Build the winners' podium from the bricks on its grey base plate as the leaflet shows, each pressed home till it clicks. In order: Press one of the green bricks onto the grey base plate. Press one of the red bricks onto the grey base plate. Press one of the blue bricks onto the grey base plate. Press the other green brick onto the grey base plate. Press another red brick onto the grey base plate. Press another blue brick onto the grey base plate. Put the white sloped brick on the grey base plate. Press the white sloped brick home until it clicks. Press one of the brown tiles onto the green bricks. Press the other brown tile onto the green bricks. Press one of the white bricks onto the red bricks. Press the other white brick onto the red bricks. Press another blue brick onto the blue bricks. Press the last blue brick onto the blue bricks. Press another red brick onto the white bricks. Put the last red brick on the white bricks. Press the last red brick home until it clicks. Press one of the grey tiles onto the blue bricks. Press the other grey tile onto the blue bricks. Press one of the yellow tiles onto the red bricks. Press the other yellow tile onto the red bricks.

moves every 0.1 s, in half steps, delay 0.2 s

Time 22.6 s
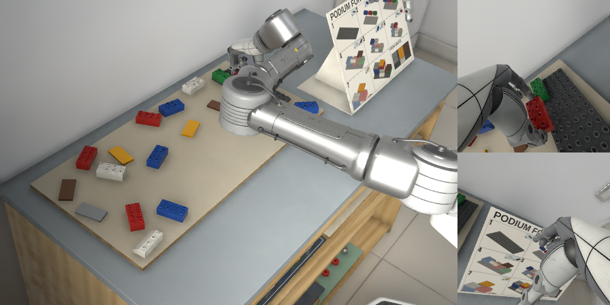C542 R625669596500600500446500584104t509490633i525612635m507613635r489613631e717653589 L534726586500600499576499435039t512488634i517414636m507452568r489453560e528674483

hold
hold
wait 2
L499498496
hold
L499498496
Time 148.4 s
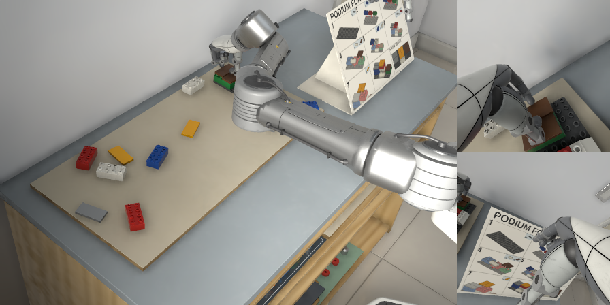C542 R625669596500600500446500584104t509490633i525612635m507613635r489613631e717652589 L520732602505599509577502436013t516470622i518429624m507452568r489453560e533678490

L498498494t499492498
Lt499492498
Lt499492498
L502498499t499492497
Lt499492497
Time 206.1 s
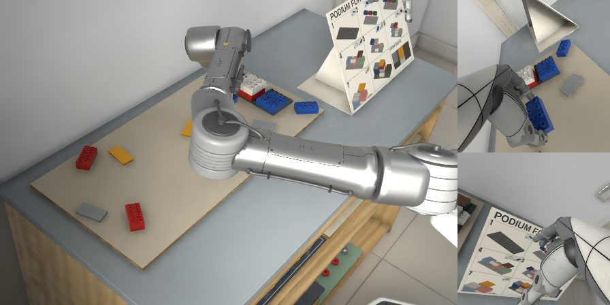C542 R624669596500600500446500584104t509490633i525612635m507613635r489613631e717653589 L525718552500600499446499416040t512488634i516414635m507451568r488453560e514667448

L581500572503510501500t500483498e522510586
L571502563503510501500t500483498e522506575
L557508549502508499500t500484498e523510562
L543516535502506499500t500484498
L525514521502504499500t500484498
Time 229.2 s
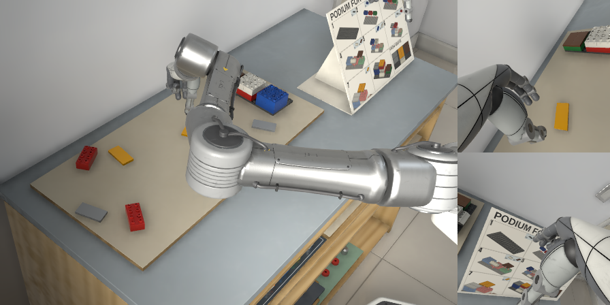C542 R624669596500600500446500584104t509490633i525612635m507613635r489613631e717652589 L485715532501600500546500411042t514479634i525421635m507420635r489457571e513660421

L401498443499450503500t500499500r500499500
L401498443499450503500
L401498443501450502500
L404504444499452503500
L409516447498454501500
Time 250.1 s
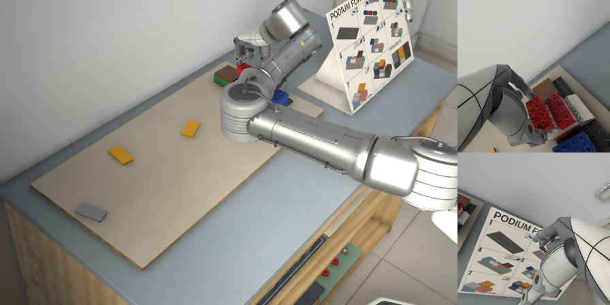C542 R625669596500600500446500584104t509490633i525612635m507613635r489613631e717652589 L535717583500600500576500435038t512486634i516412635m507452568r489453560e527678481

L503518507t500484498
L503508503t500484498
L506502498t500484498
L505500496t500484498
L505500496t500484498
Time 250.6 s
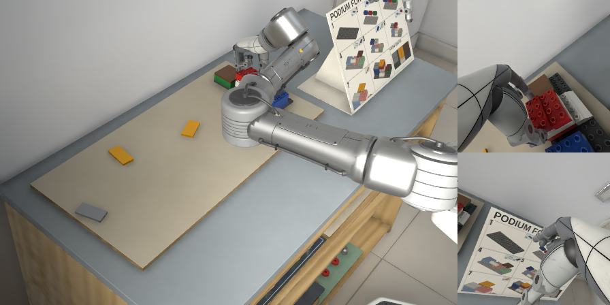C542 R624669596500600500446500584104t509490633i525612635m507613635r489613631e717652589 L536723584500600500576500435038t513486634i516412635m507452568r489453560e528681481

L504500494499498498500t500484498
L504500494t500484498
L503498497500500500500t500484498
L500498500t499485498
L500500500t499485498
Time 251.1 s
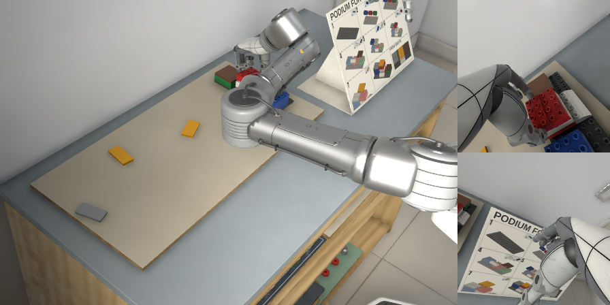C542 R625669596500600500446500584104t509490633i525612635m507613635r489613631e717652589 L536723583501600500576499435038t513486634i516412635m507452568r489453560e528681481

L500502500t500484498
L499504498t500484498
L499504498t500484498
Lt500484498
L499504498t500484498
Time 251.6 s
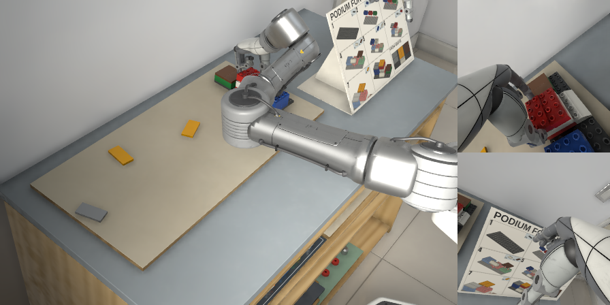C542 R625669596500600500446500584104t509490633i525612635m507613635r489613631e717652589 L536723584501600500576500435039t512487634i516412635m507452568r489453560e528681481

Lt500484498
Lt499484498
L499506498t500480497i502519498
L499512498t501469494i503529495m500500501
L499522498t501465493i503533493
L499530498t502464492i504534492m500499500
L499536498t503464492i504534492
L499534498t503465492
Lt503465492
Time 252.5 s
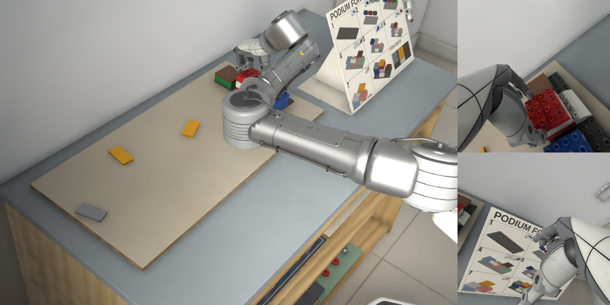C542 R625669596500600500446500584104t509490633i525612635m507613635r489613631e717652589 L536725584500600501576500435038t513486634i516413635m507451568r489453560e528683481

Lt503465492
Lt503465492
L499518498t502473496i502526496
L499508498t501491499i501509499
L499498498t500501500i500499500
L499496498
L499492498i500499500
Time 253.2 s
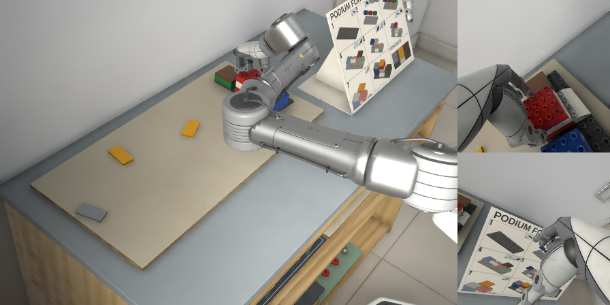C542 R625670596500600500446500584104t509490633i525612635m507613635r489613631e717652589 L536726584501600500576500435040t512488633i516412635m507451568r489453560e528683481

L500478496t500499500i500499500
L500464496t500501500i500497500
L501458497t499506500i500493500m500501503r500501503
L502462499i500493500m500502507r500503506
L501476497t499504500m500502508r500503507
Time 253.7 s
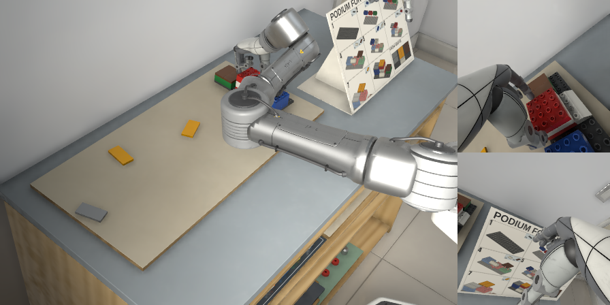C542 R625669596500600500446500584104t509490633i525612635m507613635r489613631e717652589 L536721584501600500576500435043t512489633i516410635m507451568r489453560e528680482

L499490498m500501508r500502507
Lm500500505
Lm500500503r500500503
Lr500500502
Lm500500501
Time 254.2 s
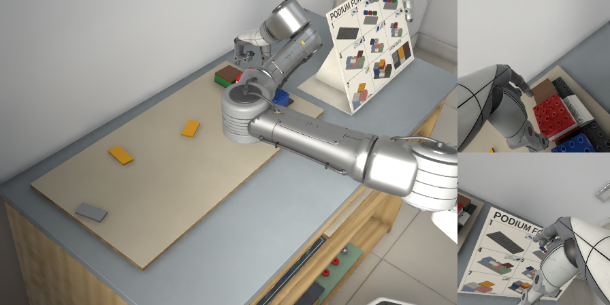C542 R625669596500600500446500584104t509490633i525612635m507613635r489613631e717652589 L536717584501600500576500435050t511495633i516404635m507453579r489457570e528679482

hold
L500500496
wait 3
L503500497t501495500i500506500
L505502496t501492501i500509501
L505500496501502502500t502489501i500512501
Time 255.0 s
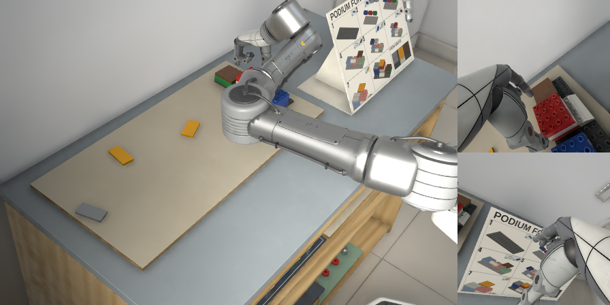C542 R625669596500600500446500584104t509490633i525612635m507613635r489613631e717652589 L536717583501600500576500435049t511494633i516405635m507453580r489457571e527679482

Lt502489500i500511500
L499498498500500500500t502491500i500511500
Lt501492500i500511500
Lt501493500i500511500
L501498497t501492500i500506500
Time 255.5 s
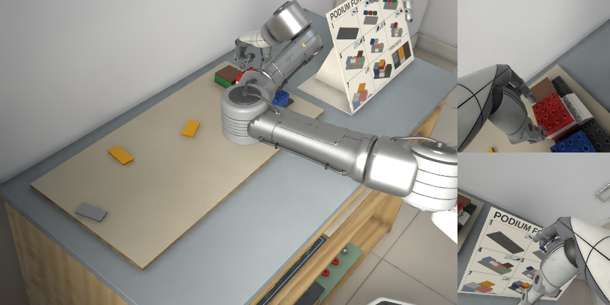C542 R625669596500600500446500584104t509490633i525612635m507613635r489613631e717652589 L536717583500600500576500434025t514479634i516422636m507453580r489457571e527679481

Lt502491500i500506500
Lt500498499i500505499
Lt501488497i502517496m500500498r500500498
Lt500499500i500501500m500500501r499500500
Lt500499501m500500501r500500501
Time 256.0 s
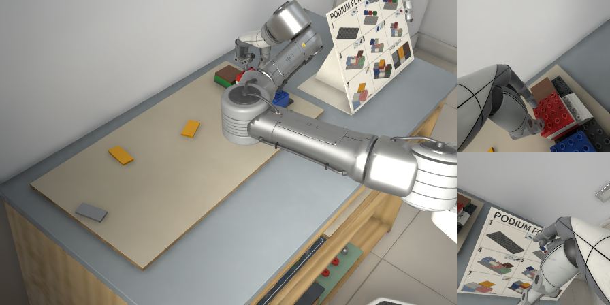C542 R625669596500600500446500584104t509490633i525612635m507613635r489613631e717652589 L536717583500600500576500434009t515469633i517435635m507453580r489457571e527679481

Lt499502501i499497501m500500501r500500501
Lt500490497i501510496m500500497r500500498
Lt500499500i499498500m500500499r500500499
Lm500500501r500500501
L501500497
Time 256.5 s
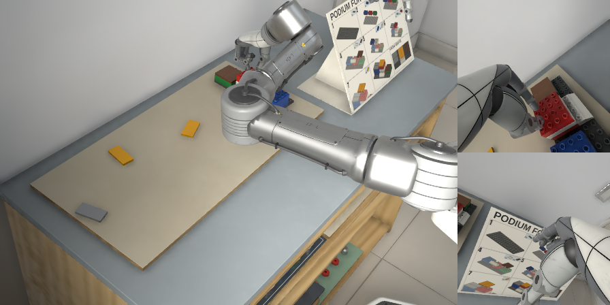C542 R625669596500600500446500584104t509490633i525612635m507613635r489613631e717652589 L536717583500600500576500434000t517462632i518440633m507453578r489457570e527679481

L501510497r500500501
L501518497i500499500
L498512501
L494504502
hold
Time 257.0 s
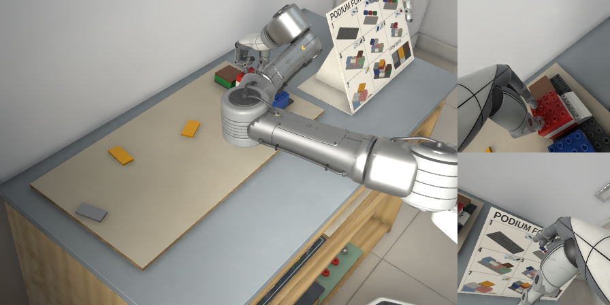C542 R625669596500600500446500584104t509490633i525612635m507613635r489613631e717652589 L536720583500600500576500435008t516467634i517433635m507453581r489457572e528681481

L501498497
L504498494
L504498494
L504498494
hold
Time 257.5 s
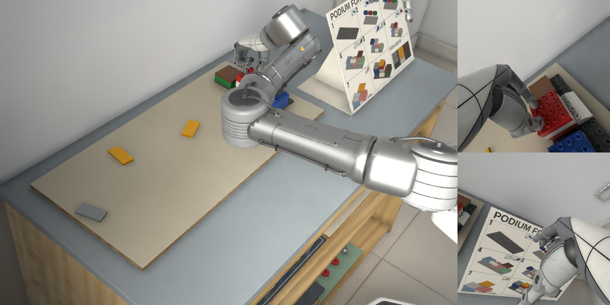C542 R625669596500600500446500584104t509490633i525612635m507613635r489613631e717652589 L536720583500600500576500434007t516466634i517433635m507453581r489457572e528681481

hold
L500500500t500501501
L498500501
L498502501t500501501
L499510498
L499520498e503508501
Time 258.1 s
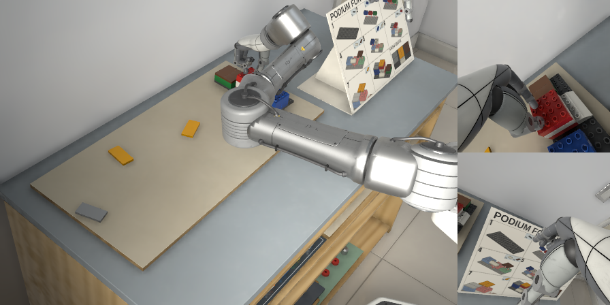C542 R625669596500600500446500584104t509490633i525612635m507613635r489613631e717652589 L536720583500600500576500434008t516467635i517433635m507453581r489457572e528681481

L499528498e503512501
L499536498e503516501
hold
L498536501t500501500
hold
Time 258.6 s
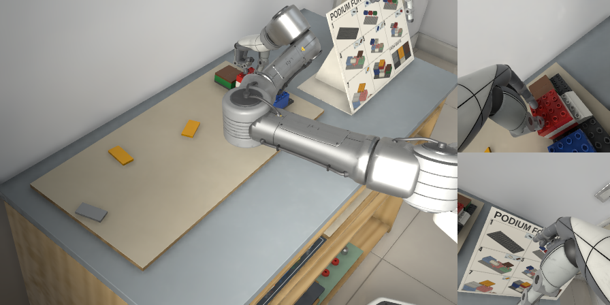C542 R625669595500600500446500584104t509490633i525612635m507613635r489613631e717652589 L536720583500600500575500434007t516466634i517433635m507453581r489457572e528680481

hold
L499504498t499503500i499497500
L499474498t499505500i499495500
L500452500t499506501
L502444495t500502500
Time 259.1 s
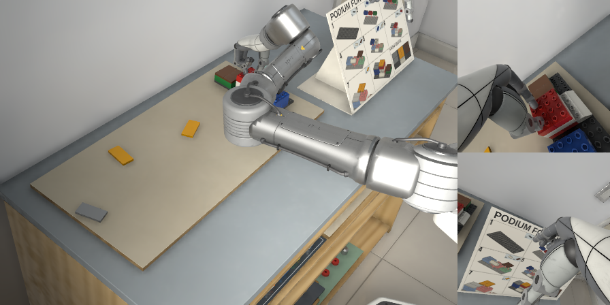C542 R624670597500600500446500584104t509490633i525612635m507613635r489613631e717653589 L536719584501600499576499434012t515469634i516431635m507453581r489457572e528679482

L504464494
Lt500499500
hold
L499500498
hold
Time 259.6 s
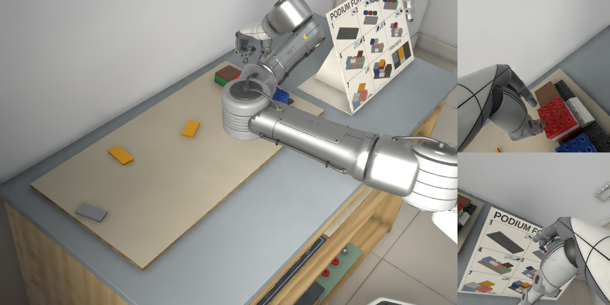C542 R625669596500600500446500584104t509490633i525612635m507613635r489613631e717652589 L536712583500600500576500434015t515471634i516428635m507453581r489457572e527676482

Lt500504501i500494502
Lt497515502i499481503
Lt495527501i499470501
Lt495531498i500471498
Lt496525497i501478496
